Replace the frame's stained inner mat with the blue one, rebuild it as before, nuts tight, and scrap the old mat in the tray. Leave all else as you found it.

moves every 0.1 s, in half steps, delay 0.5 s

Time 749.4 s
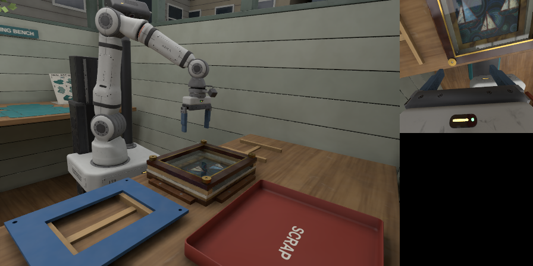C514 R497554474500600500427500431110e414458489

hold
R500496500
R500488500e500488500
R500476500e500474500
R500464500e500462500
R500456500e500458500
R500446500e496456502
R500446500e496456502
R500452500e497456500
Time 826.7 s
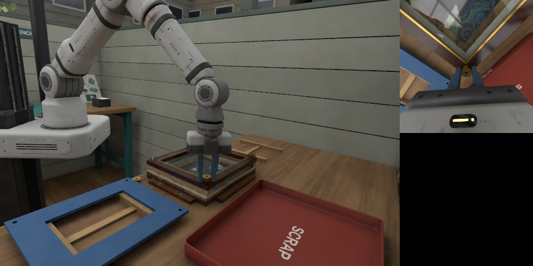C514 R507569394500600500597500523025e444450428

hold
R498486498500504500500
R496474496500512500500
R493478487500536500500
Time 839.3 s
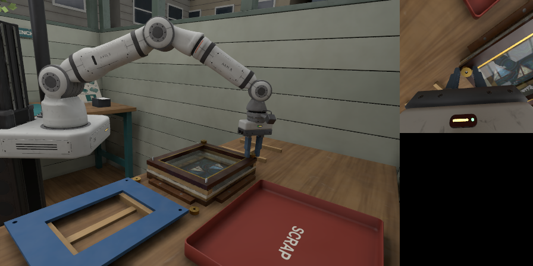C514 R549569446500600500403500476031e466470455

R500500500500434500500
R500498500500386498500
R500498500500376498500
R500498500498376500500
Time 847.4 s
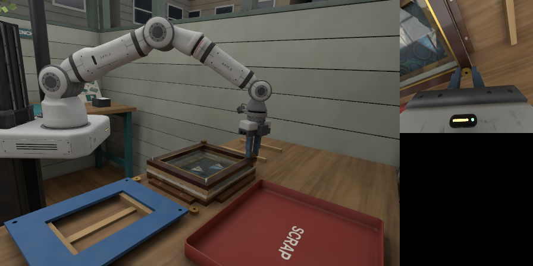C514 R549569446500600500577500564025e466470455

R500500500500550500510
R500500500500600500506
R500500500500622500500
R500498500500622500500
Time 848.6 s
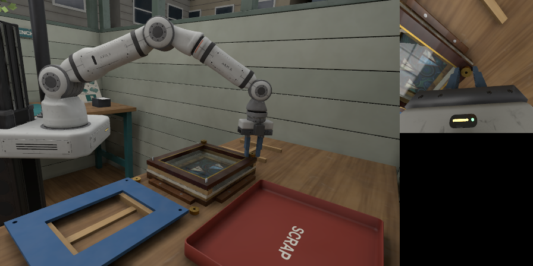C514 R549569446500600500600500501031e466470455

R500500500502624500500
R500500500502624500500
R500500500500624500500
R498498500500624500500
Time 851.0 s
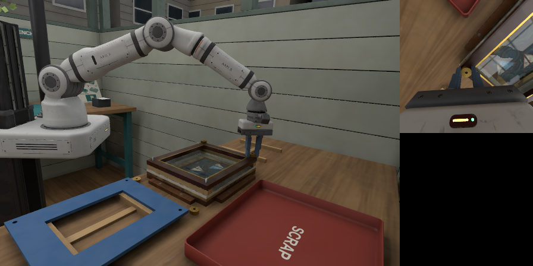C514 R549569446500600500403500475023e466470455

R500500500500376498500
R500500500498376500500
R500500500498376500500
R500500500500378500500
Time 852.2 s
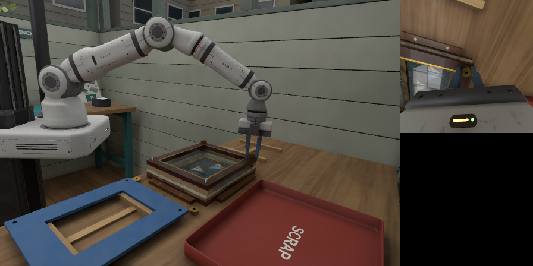C514 R549569446500600500600500491023e466470455

R500500500500426500500
R500500500500472500500
hold
hold
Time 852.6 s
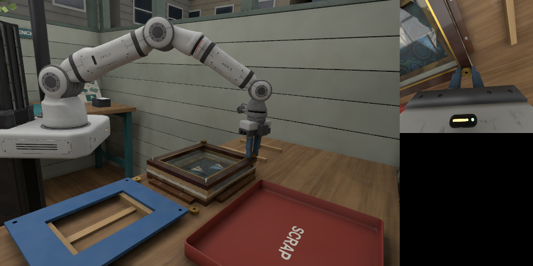C514 R549569446500600500577500564023e466470455

R500500500500500500510
R500500500500500500508
hold
hold
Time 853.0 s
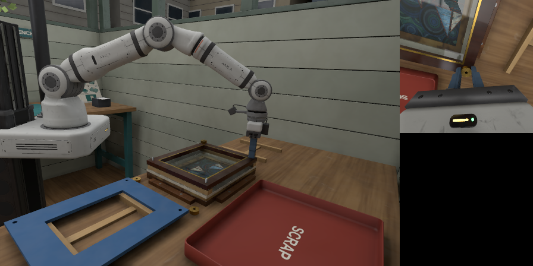C514 R549569446500600500532500595023e466470455

hold
hold
R500498500500526500500
R498498500500574500500
R498500500500610500500
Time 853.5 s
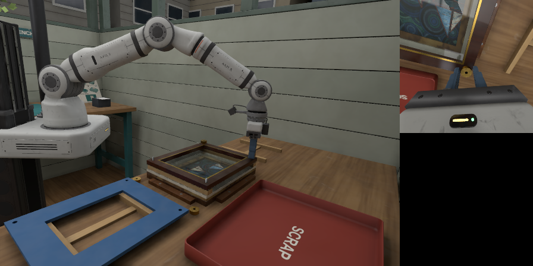C514 R549569446500600500532500595031e466470455

R500500500500622500500
R500500500500624500500
R500498500500624500500
R500498500500624500500
R500500500500624500500
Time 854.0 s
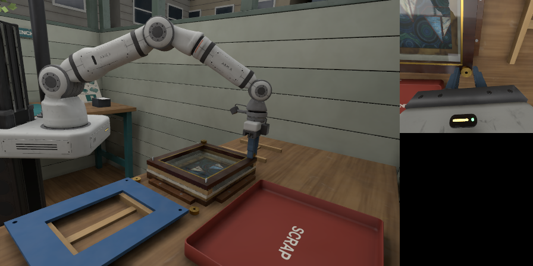C514 R549569446500600500562500579031e466470455

R500500500500624500500
R500500500500624500500
R500498500500624500500
R498500500500624500500
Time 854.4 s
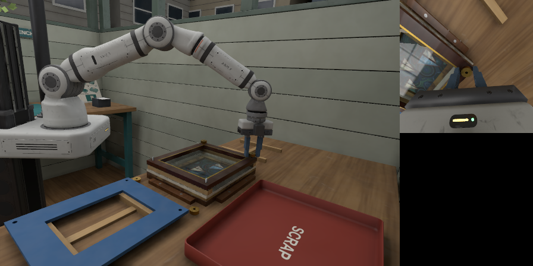C514 R549569446500600500600500501031e466470455

R498500500502624500500
R500500500502624500500
R500498500500624500500
R500500500500624500500
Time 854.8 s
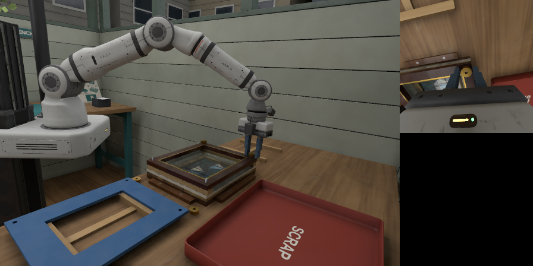C514 R549569446500600500563500422031e466470455

R500500500500624500500
R500500500500624500500
R500498500500624500500
R498498500500624500500
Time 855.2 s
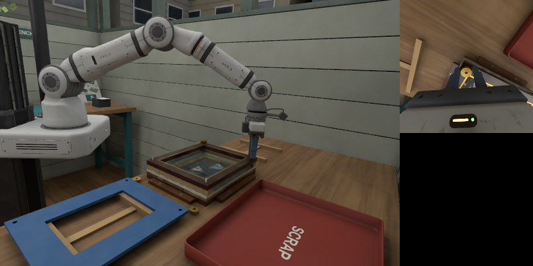C514 R549569446500600500478500402031e466470455

R498498500500624498500
R500500500500624498500
R500500500502624500500
R500500500502624500500
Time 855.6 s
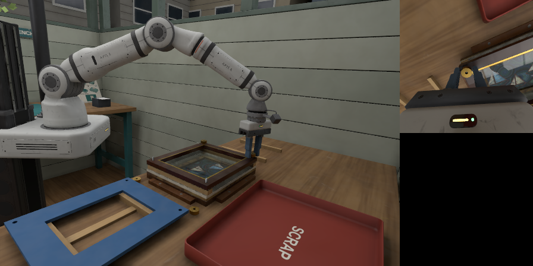C514 R549569446500600500406499467031e466470455

R500500500500624500500
R500498500500624500500
R500500500500598500500
R500500500500550500500
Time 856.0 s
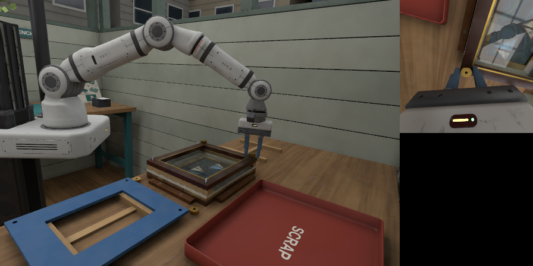C514 R549569446500600500415500553031e466470455

hold
hold
hold
R500498500500500500469
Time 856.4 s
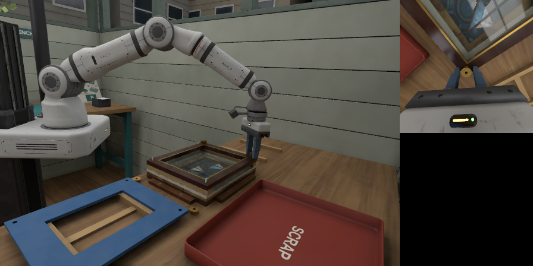C514 R549569446500600500482500598031e466470455

hold
hold
hold
R498500500
hold
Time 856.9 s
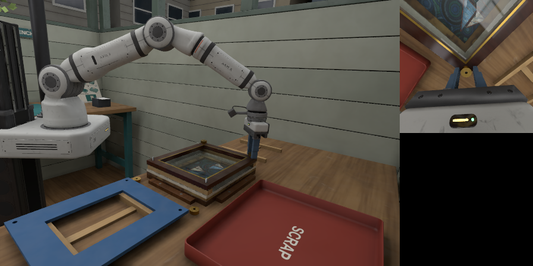C514 R549569446500600500488500599031e466470455

R498500500500474500500
R498500500500426500500
R498500500500390500500
R498500500500376500500
R498500500500376500500
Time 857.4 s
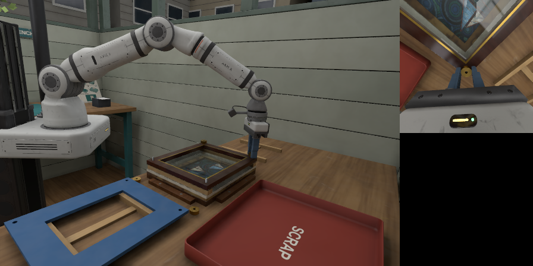C514 R549569446500600500489500599025e466470455

R498500498500376500500
R498500498500376500500
R500500498500376500500
R500500498500376500500
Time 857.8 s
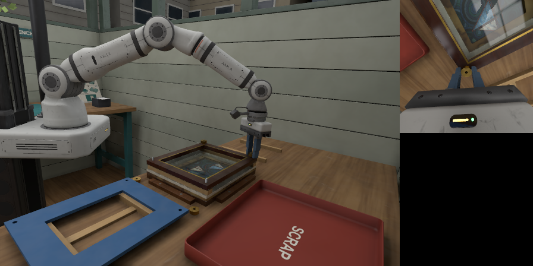C514 R549569446500600500437500578025e466470455

R500500498498376498500
R500500498500376498500
R500500498500376500500
R500500498500376500500
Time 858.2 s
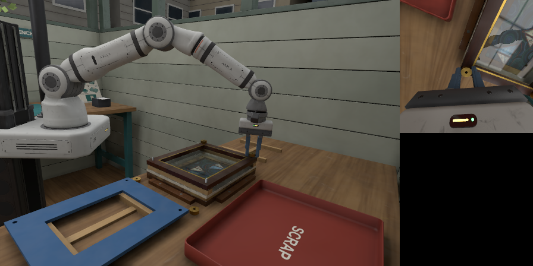C514 R549569446500600500400500499025e466470455

R500500498500376500500
R500500500500376500500
R500500500500374498500
R500500500500374498500
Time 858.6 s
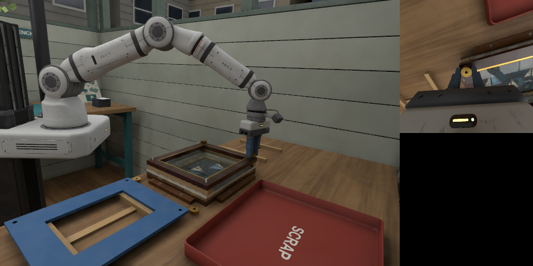C514 R549569446500600500430500428025e466470455

R500500500498376500500
R500500500498376500500
R500500500500376500500
R500498500500376500500
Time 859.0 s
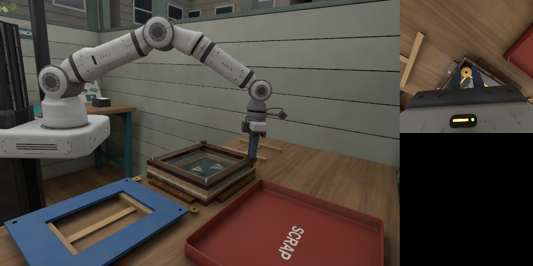C514 R549569446500600500523500403025e466470455

R500498500500376500500
R500498500500376498500
R500498500500376498500
R500496500498376500500
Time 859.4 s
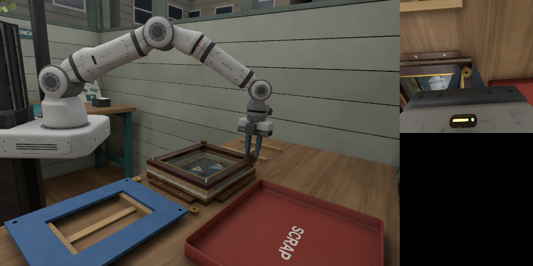C514 R549569446500600500591500458025e466470455

R500498500498376500500
R500496500500402500500
R500494500500450500500
hold
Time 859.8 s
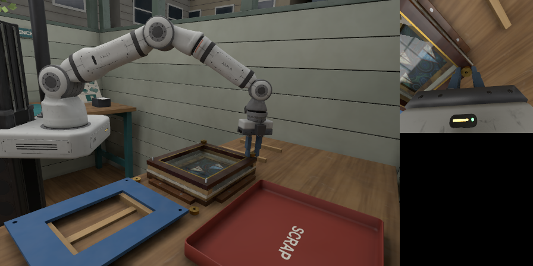C514 R549569446500600500594500535025e466470455

hold
hold
R500486500500504500500
R502474502500512500500
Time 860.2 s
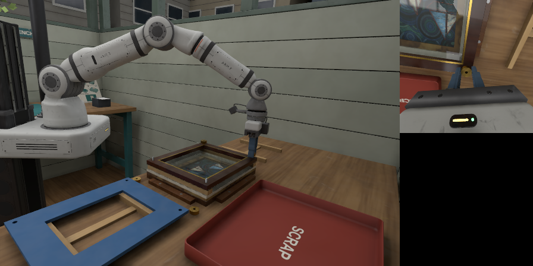C514 R549568446500600500537500593025e466469455

R508478507500538500500
R513492513502566500500
R519500518502588500500
R523500520500602500500
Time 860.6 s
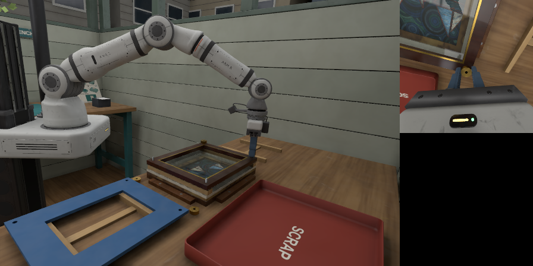C514 R549568446500600500532500595025e466469455

R524500522500608500500
R524500522500610500500
R525500520500610500500
R523500520500608500500
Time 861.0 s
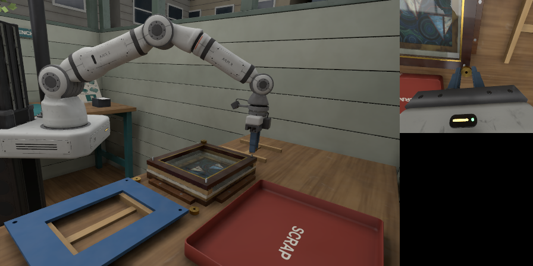C514 R551564447500600500555500583025e466469456

R519506518500590500500
R513518513500568500500
R506548506500538498500
R502574502
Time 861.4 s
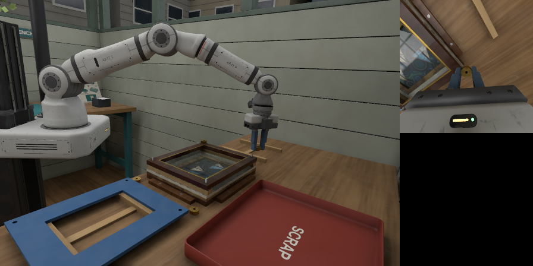C514 R557564452500600500599500512025e469476459

R500580500
R500568500
R500548500500500500500
R500530500
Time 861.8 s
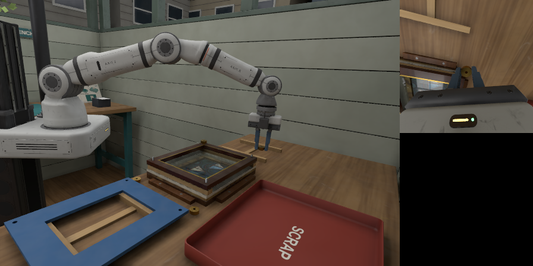C514 R560566455500600500591500459025e471481460

R500516500
R498504500500500500511
hold
hold
